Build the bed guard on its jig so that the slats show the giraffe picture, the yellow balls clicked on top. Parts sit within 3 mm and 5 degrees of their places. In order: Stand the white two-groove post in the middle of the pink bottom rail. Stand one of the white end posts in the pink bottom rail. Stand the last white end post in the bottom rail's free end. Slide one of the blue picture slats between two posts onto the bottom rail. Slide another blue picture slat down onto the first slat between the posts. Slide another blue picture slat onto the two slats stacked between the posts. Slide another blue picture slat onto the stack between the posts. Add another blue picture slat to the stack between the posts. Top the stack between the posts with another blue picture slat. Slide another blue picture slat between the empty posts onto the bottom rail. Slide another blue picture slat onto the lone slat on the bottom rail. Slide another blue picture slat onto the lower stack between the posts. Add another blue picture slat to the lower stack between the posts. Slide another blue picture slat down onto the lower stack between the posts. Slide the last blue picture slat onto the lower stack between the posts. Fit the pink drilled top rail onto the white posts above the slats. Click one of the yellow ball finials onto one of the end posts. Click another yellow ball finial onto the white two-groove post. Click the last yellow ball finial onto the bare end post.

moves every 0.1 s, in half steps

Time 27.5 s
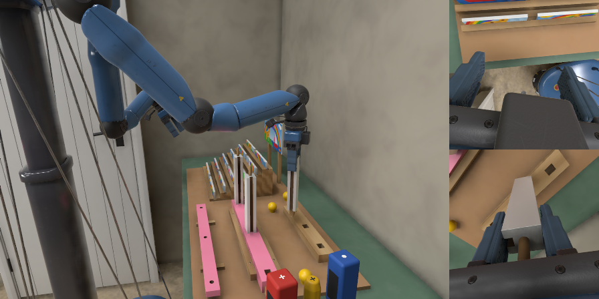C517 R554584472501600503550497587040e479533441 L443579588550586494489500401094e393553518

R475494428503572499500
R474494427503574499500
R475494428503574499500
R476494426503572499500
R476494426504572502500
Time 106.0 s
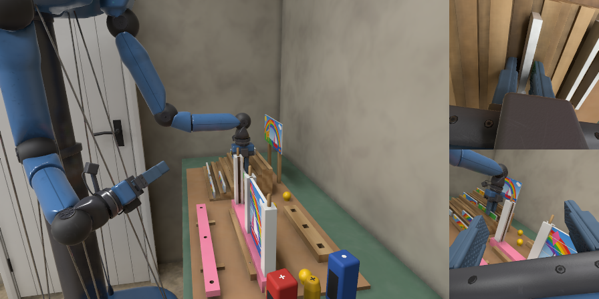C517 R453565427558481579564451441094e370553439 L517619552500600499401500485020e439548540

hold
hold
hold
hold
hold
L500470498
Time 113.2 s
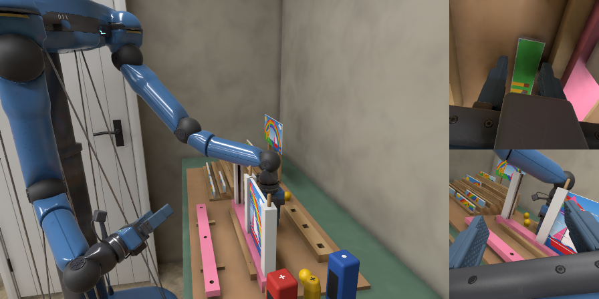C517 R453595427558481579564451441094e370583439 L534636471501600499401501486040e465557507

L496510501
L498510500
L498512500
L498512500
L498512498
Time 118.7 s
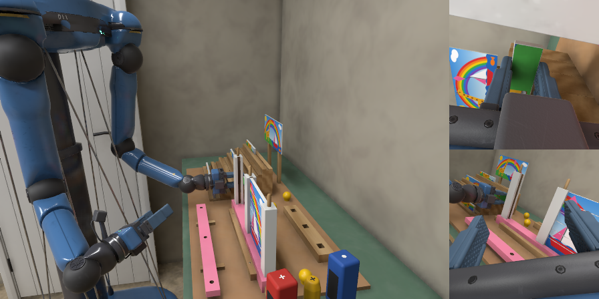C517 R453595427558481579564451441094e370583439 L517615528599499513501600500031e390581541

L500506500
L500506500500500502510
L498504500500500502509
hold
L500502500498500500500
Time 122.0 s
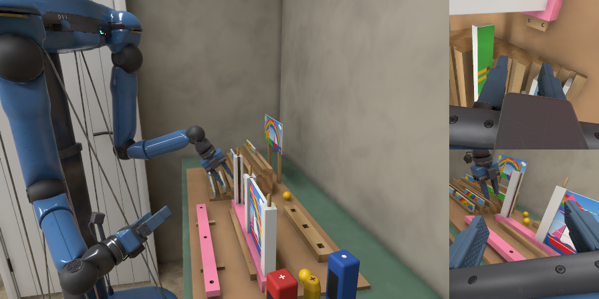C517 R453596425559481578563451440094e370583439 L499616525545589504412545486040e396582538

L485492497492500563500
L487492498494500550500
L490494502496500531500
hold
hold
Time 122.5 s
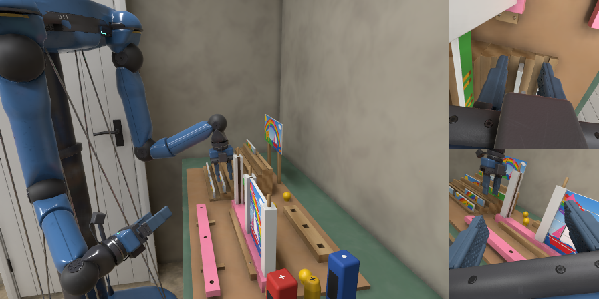C517 R453596425559481578563451440094e370583439 L496614525509600498401508486040e416583535

hold
R500498500 L502498500
R500492500e498494502 L502492500e502494500
R500480500e498482502 L500482500e500482500
R500466500e500468500 L500468500e500468500
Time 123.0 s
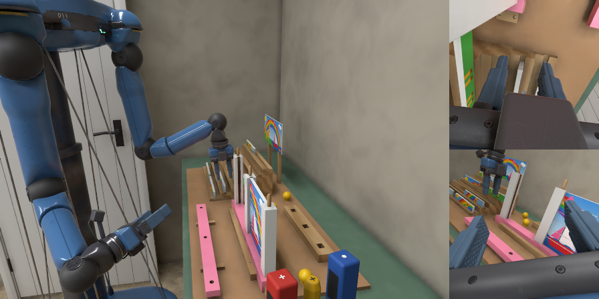C517 R453593425559481578563451440094e370581439 L496612525509600499401508486040e416581535

R500456500e498460502 L500454500e502460500
R500450500e498458502 L500448500e504458499
R500454500e498460502 L498454500e500460500
R500460500e498460502 L500462500e500460500
R500460500e498460502 L500462500e500460500
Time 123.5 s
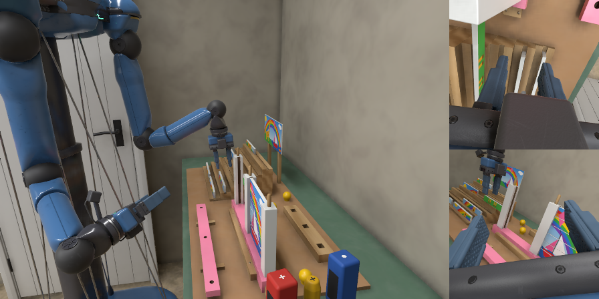C517 R453581425559481578563451440094e370570439 L496600525509600499401509485040e417570535

R500460500e498460502 L500460500e500460500
R498460500e498460500 L498460500e500460500
R498462500e500460500 L498460500e500460500
R500462500e500460500 L500462500e500460500
R500464500e500460500 L500464500e500460500
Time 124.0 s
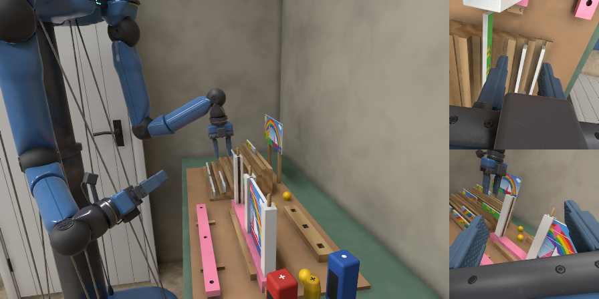C517 R453570425559481578563451440094e370559439 L496588525509600499401509485040e417559535

R500470500e502460498 L500470500e496460501
R500482500e502472498 L500482500e496472501
hold
hold
hold
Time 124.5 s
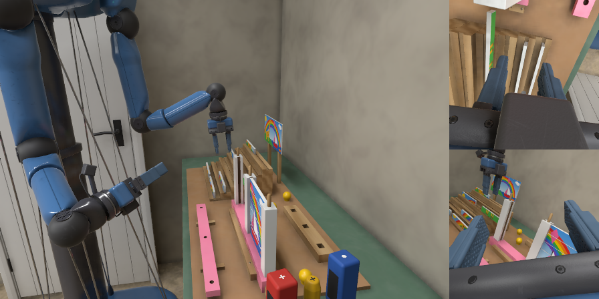C517 R453566425559481578563451440094e370553439 L496584525509600499401509485040e416553535

hold
hold
L514516507500500502480
L527536515501500504500
L541554522501500506500
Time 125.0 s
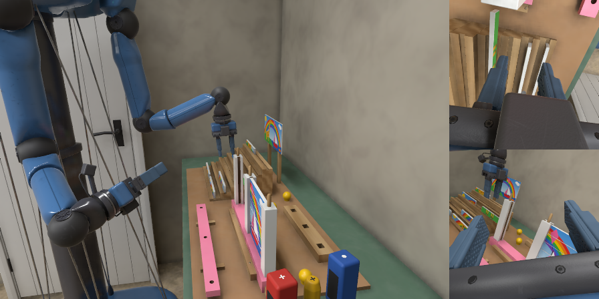C517 R452566425559480578563451440094e370553439 L500590527507600499401506486040e419553535

L553566528501498506500
L557568529501498506500
L550562527501500506500
L536546519501500506500
L523530514
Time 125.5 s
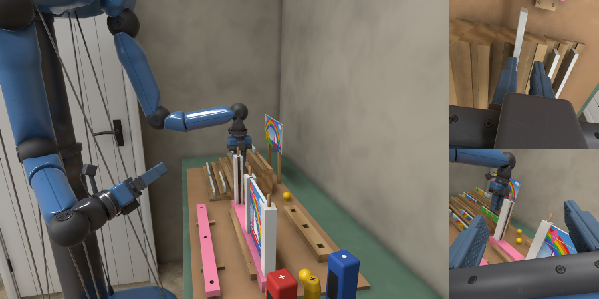C517 R453566425559481578563451440094e370553439 L513606534500600500401500485020e432550535

L511512506
L502502502
hold
hold
L505518503500502500500
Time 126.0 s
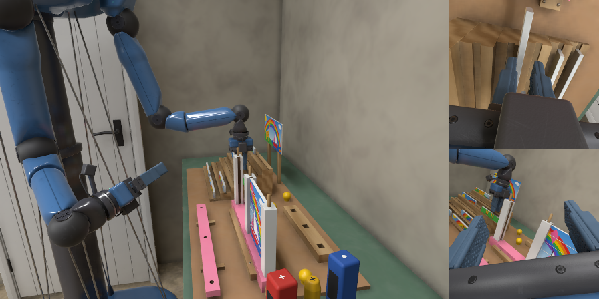C517 R453566425559481578563451440094e370553439 L514608534500600500401500485020e434550535

L509538504
L507542503
L502534502
L500520500500500500500
L500508500
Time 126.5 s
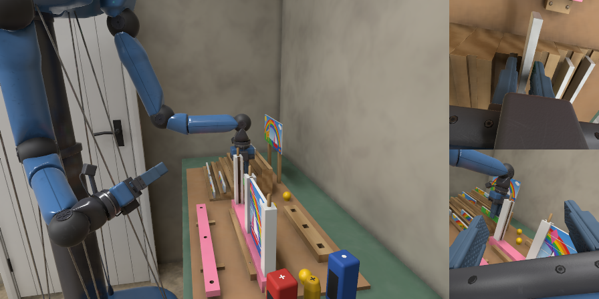C517 R453566425559481578563451440094e370553439 L515617535500600500401500486020e436549535

hold
hold
L500498500500500500480
hold
hold
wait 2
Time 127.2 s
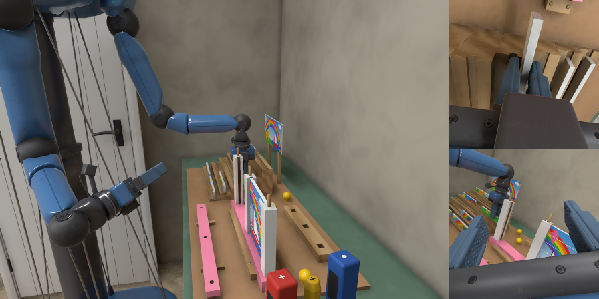C517 R453566425559481578563451440094e370553439 L515617535500600500401500486009e436549535

hold
hold
hold
L500472500
L501442496
L507426474
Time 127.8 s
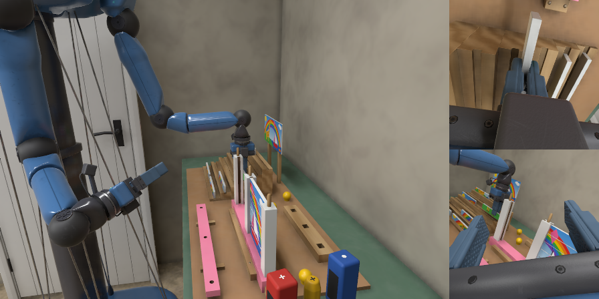C517 R453566425559481578563451440094e370553439 L515612535500600500401500486008e435549535

L514422448
L522426424
L526434407
L524440397
L520446394
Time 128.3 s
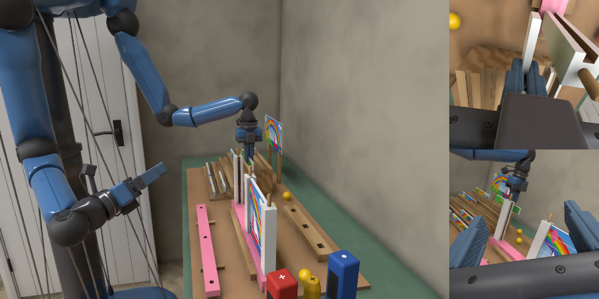C517 R453566425559481578563451440094e370553439 L521591513500600500401500486008e444546528

L515450393
L513452391
L512456396
L510460406
L508472429
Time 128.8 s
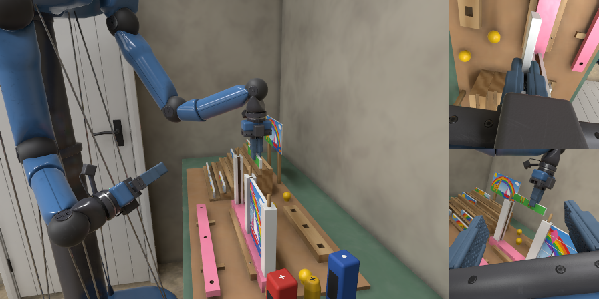C517 R453566425559481578563451440094e370553439 L525578484500600500401500486008e454538515

R500500500 L506482456
L504488477
L502492487
L499496494
hold
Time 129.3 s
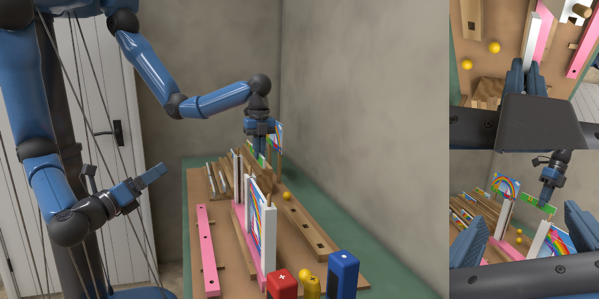C517 R453566425559481578563451440094e370553439 L526575477500600500401500486008e456536512

hold
hold
L477504496
L454508495
L450508494
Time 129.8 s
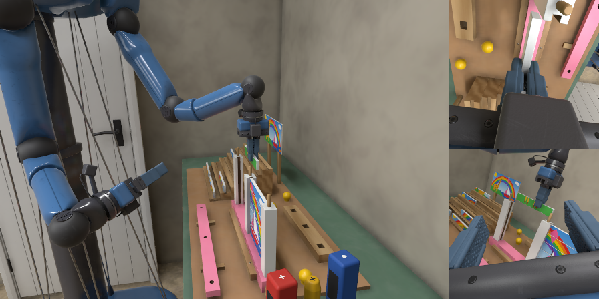C517 R453566425559481578563451440094e370553439 L520577476500600500401500486008e452538512

L456506494
L473508495
L487512498
L498514500
L500512500
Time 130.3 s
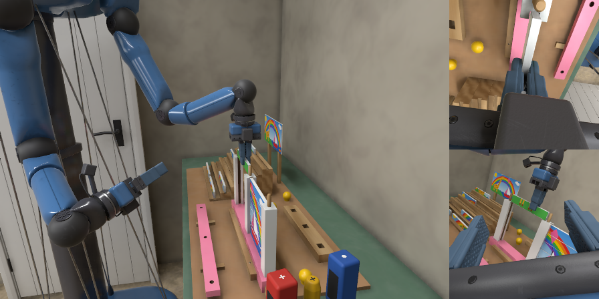C517 R453566425559481578563451440094e370553439 L514580475500600500401500486008e447541513

L500506500
hold
hold
hold
hold
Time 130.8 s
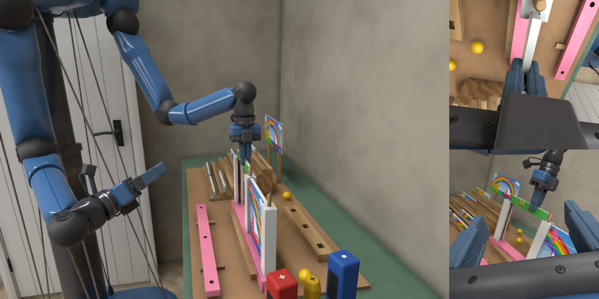C517 R453566425559481578563451440094e370553439 L514580475500600500401500486008e447541513

L500530502
L500562502
L500580500
L500588500
L500592500
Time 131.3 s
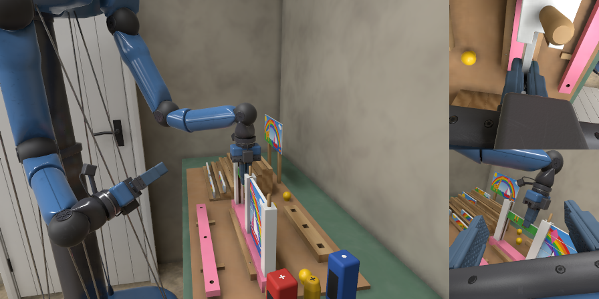C517 R453566425559481578563451440094e370553439 L514597475499600500401499486008e445543515

L500594500500500498500
L500592500
L500588500
L500572500
L500554500
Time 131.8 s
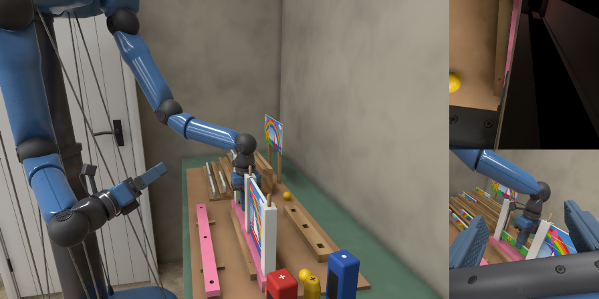C517 R453566425559481578563451440094e370553439 L514622475500600500401500486008e448541513

L500536500
L500522500500500500512
L498510500
hold
hold
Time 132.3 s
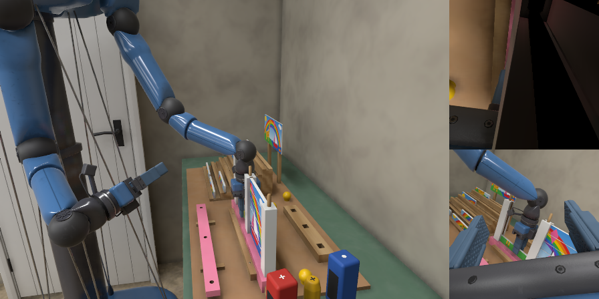C517 R453566425559481578563451440094e370553439 L514628475500600500401500486020e450540512

L500500500
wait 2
L500472500
L504444501
L520428508
L540418517
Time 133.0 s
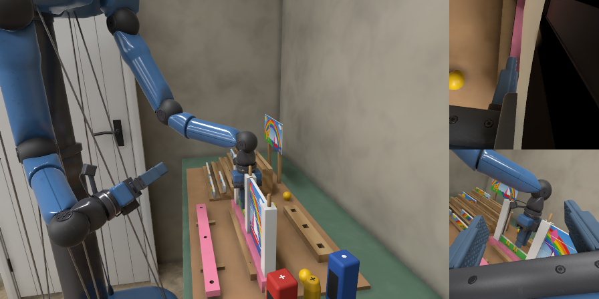C517 R453566425559480578563451440094e370553439 L516618476500600500401500486020e448541514

L551408531
L550408547500500498500
L529420574
L505436597502500498500
L491446610501500496500
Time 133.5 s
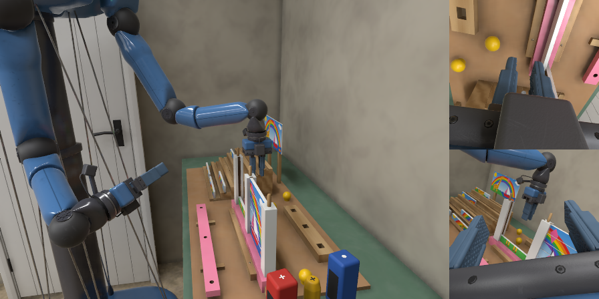C517 R453566425559481578563451440094e370553439 L526596489502600499401501486020e450542520

L484452615501500494500
L485458617
L489466616502500498500
L493478620
L498488623500500500500
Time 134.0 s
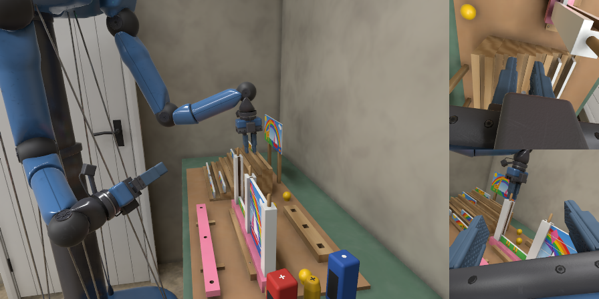C517 R453566425559480578563451440094e370553439 L523584521506600499401506486020e442546532

L504500624
L506510623
L510518622502500502500
L514524622503500504500
L516526621
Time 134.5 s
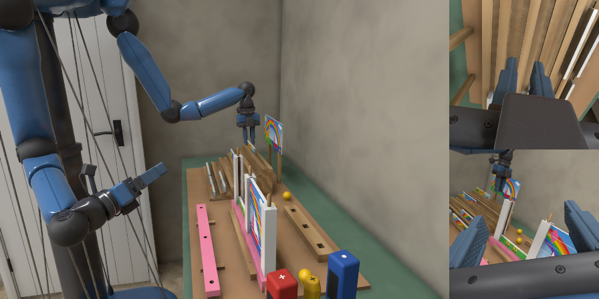C517 R453566425559481578563451440094e370553439 L525587559504600499401504486020e446545543

L516526621501500504500
L514526622
L514526620502500502500
L515526617503500504500
L514522611
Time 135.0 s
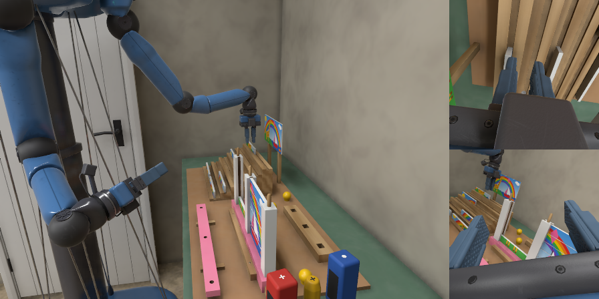C517 R453566425559481578563451440094e370553439 L529594592501600499401501486020e456536558

L511516586
L507512556
L503506526
L501500506
hold
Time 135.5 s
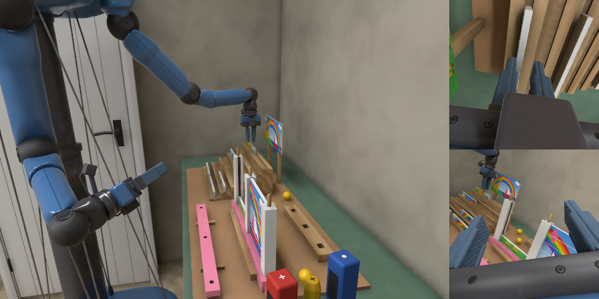C517 R453566425559481578563451440094e370553439 L530597606501600500401501486020e461530566

L500498498500500502500
L500500500
hold
hold
L506520501
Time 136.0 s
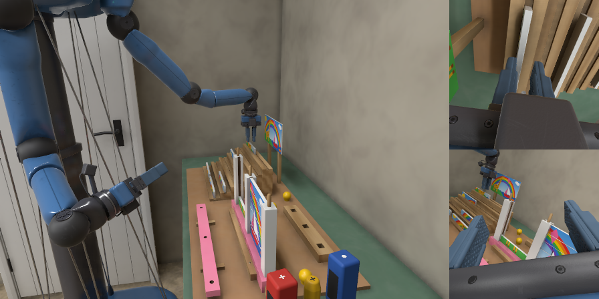C517 R453566425559481578563451440094e370553439 L530597606500600500401500486020e462529566

L510540500500498498500
L508542500
L502534500500500500500
L500520500
L500510500
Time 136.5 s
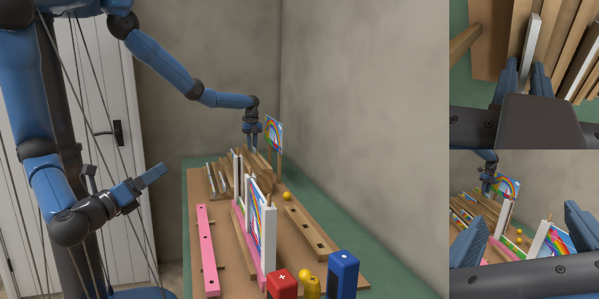C517 R453566425559481578563451440094e370553439 L532606606500600499401500485020e465525568

hold
hold
L500500500500500500480
hold
hold
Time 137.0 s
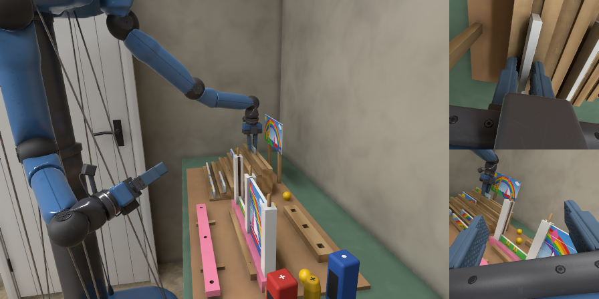C517 R453566425559481578563451440094e370553439 L532607606500600499401500485020e466525568

hold
hold
hold
hold
hold
L500468500
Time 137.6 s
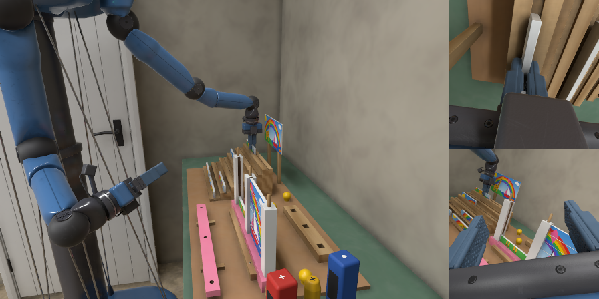C517 R453566425559481578563451440094e370553439 L532607606500600499401500485008e466525568

L498438492
L495438456
L494450418
L494464389
L493476375
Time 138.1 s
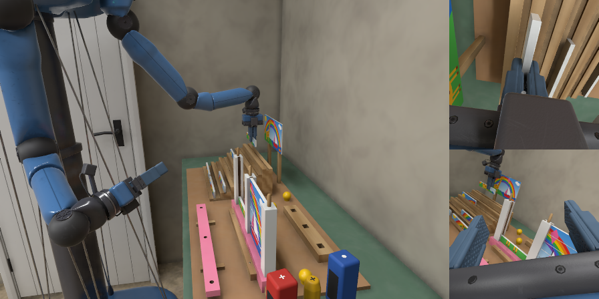C517 R453566425559481578563451440094e370553439 L531593591501600500401501485008e458535558

L493482371
L493482371
L493482373
L493482373
L493482371
